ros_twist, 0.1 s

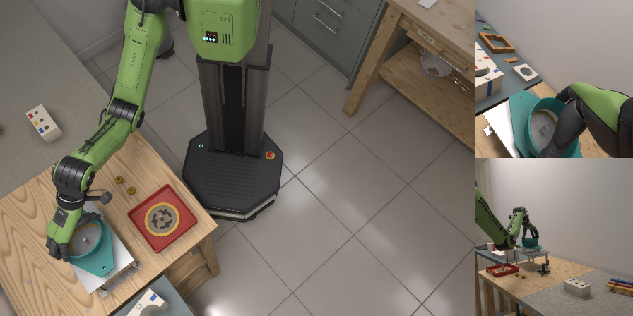R 632 -284 190, 0 0 -100, 92 -40 0, 96, tips 15 -18 120, 21 109 123, 4 106 125, -13 104 122. Base. Camera 807 160 1166, -43 -7 -90, -16 99 -1

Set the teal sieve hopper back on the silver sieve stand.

twist: {linear: {x: 0.001, y: -0.005, z: -0.022}, angular: {x: 0.01, y: 0.04, z: 0.01}}
gripper: {position: 0.095}
thumb: {thumb_x: 0.000, thumb_y: 0.000, thumb_z: 0.000}
index: {index_x: 0.000, index_y: 0.000, index_z: 0.000}
middle: {middle_x: 0.000, middle_y: 0.000, middle_z: 0.000}
ring: {ring_x: 0.000, ring_y: 0.000, ring_z: 0.000}
cmd_vel: {linear: {x: 0.000, y: 0.000}, angular: {z: 0.00}}
